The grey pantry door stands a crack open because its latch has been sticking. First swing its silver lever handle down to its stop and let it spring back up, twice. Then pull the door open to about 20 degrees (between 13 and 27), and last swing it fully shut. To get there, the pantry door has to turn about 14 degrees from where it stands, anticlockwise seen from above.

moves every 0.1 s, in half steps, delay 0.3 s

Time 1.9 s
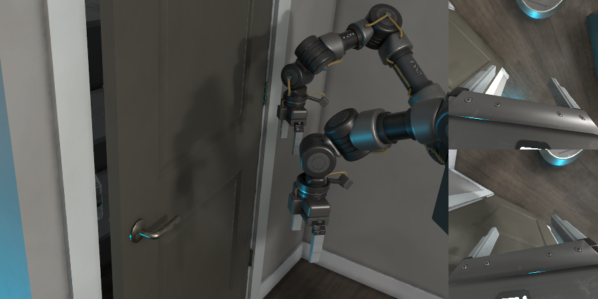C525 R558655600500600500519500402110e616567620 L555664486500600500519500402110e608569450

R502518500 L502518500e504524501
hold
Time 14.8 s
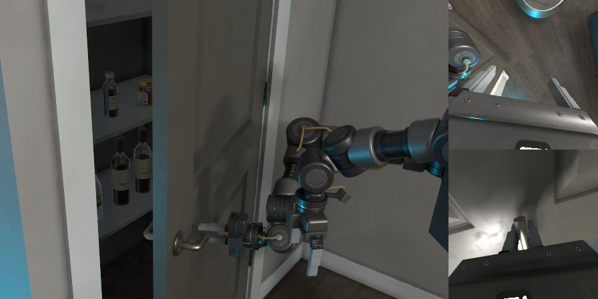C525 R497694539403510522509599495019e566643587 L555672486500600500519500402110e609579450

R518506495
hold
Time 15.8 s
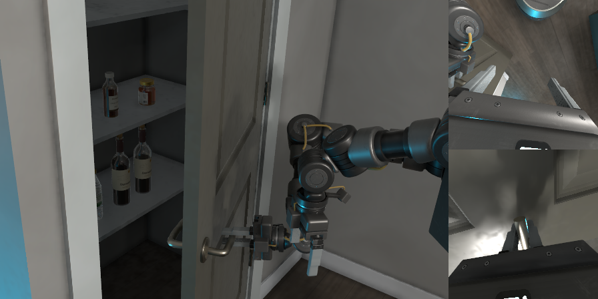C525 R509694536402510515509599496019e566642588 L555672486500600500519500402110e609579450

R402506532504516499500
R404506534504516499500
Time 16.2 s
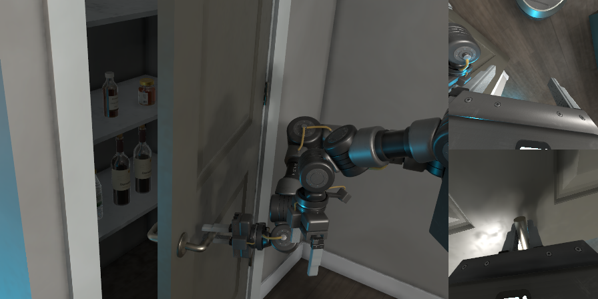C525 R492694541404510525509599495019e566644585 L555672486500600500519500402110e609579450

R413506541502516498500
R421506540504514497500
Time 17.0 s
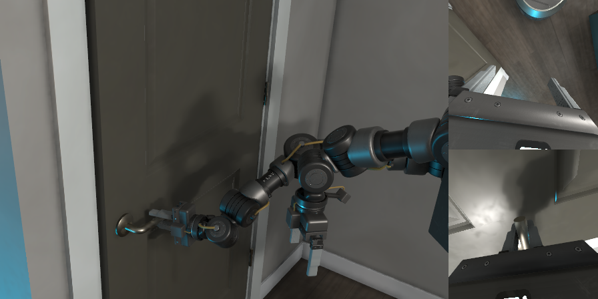C525 R460694556410510543508599493019e563650571 L555672486500600500519500402110e609579450

R490506503504502497500
R492506503
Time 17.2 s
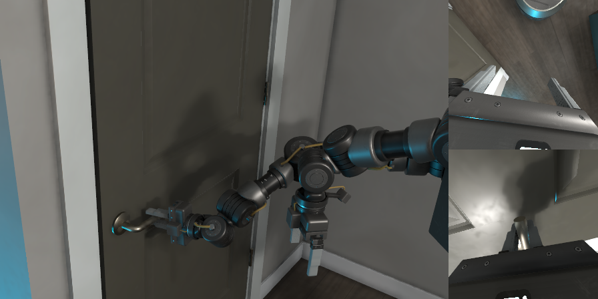C525 R458694557411510545508599493019e563651569 L555672486500600500519500402110e609579450

R494506501
R498506498504500497500
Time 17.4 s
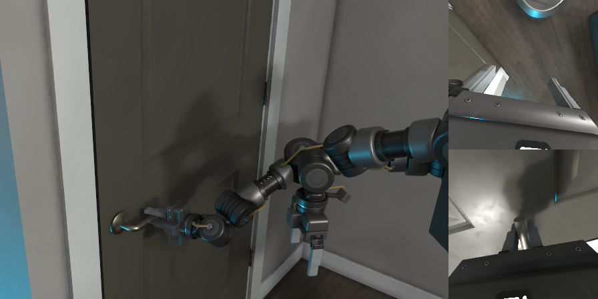C525 R457694557411510545508599493019e563652568 L555672486500600500519500402110e609579450

R498504498
R496506499502500498500
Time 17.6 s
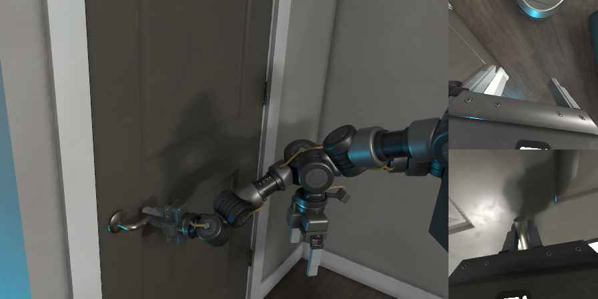C525 R455694559412510546508599493020e563652567 L555672486500600500519500402110e609579450

R494506501502502498500
R494506501
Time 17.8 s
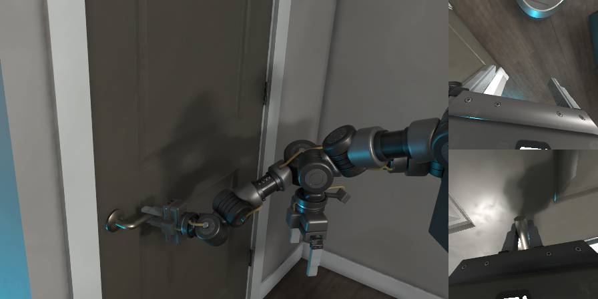C525 R455693559412510546508599493019e563653566 L555672486500600500519500402110e609579450

hold
hold
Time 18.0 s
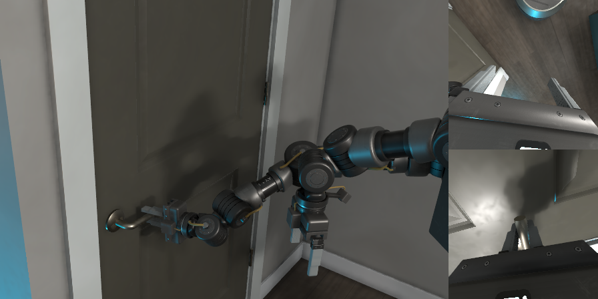C525 R455693559412510547508599493019e563653566 L555672486500600500519500402110e609579450

R498504500502500498540
R502502498502500498540e498488498
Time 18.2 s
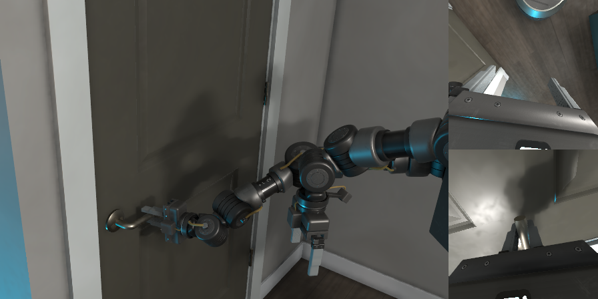C525 R455693559412510547507599493019e563653565 L555672486500600500519500402110e609579450

R504500497502500498540e498490500
R509496495502500498539
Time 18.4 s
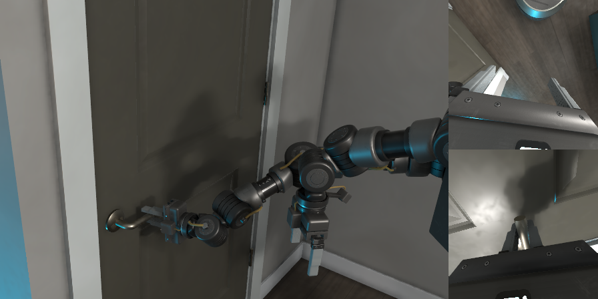C525 R455693559412510547507599493019e563653565 L555672486500600500519500402110e609579450

R525496488
R540494480
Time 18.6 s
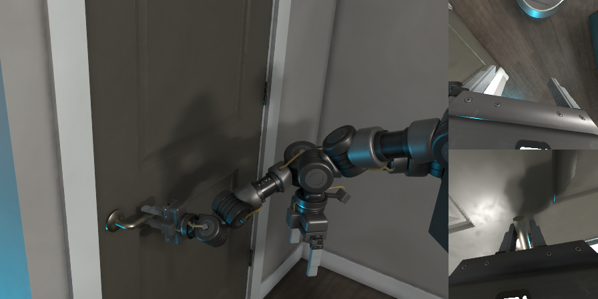C525 R455694558412510547508599494041e563652565 L554672486500600500519500402110e609579450

R560494467 L500500500
R575490459
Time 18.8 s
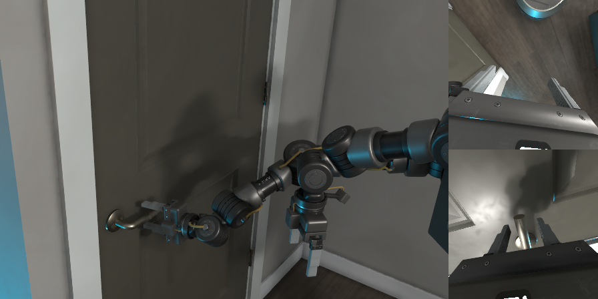C525 R456694558412511547509599494063e563652566 L554672486500600500519500402110e609579450

R582490454
R577488459
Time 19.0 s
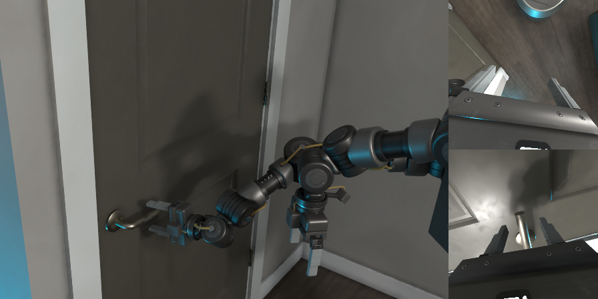C525 R462693555412511547509599494066e563650570 L555672486500600500519500402110e609579450

R564492467
R549492475
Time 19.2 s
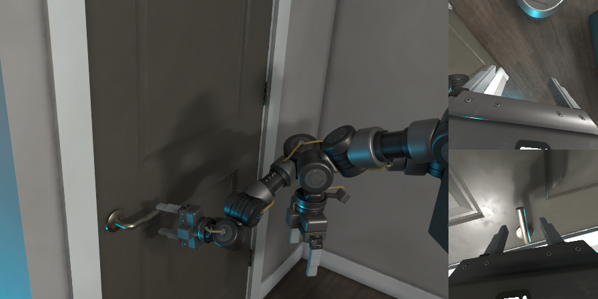C525 R469692551412511547509599494066e563650573 L554672486500600500519500402110e609579450

R528496486
hold
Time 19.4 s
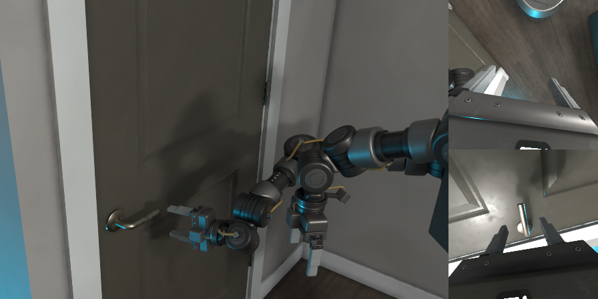C525 R478691546412511547509599494066e565653577 L555672486500600500519500402110e609579450

hold
hold
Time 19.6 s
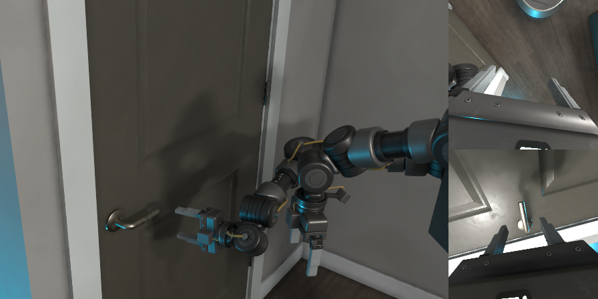C525 R481690545412511547509599494066e565655578 L554672486500600500519500402110e609579450

hold
hold
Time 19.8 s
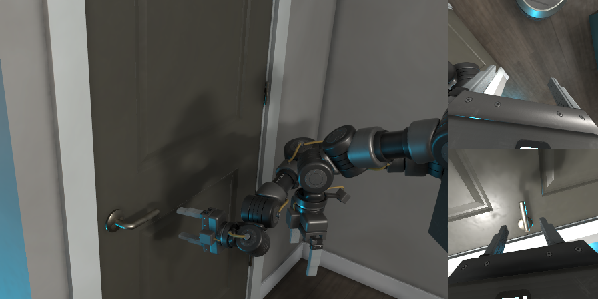C525 R481690545412511547509599494066e565655578 L555672486500600500519500402110e609579450

hold
hold
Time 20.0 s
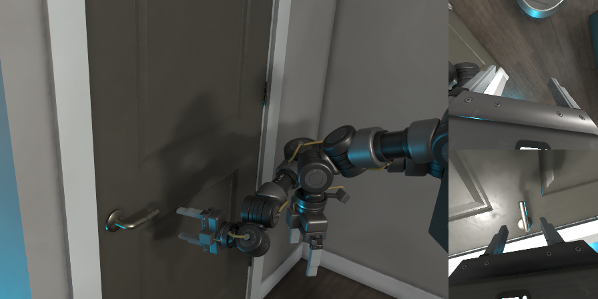C525 R481690545412511547509599494066e565655578 L554672486500600500519500402110e609579450

hold
hold
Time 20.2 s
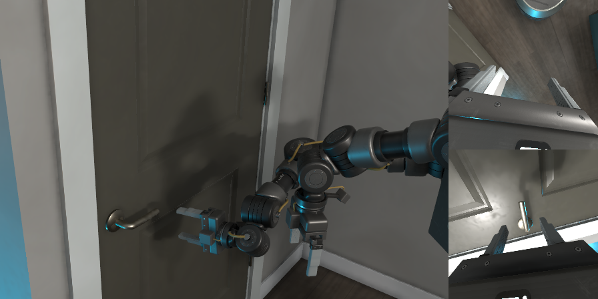C525 R481690545412511547509599494066e565655578 L555672486500600500519500402110e609579450

hold
hold
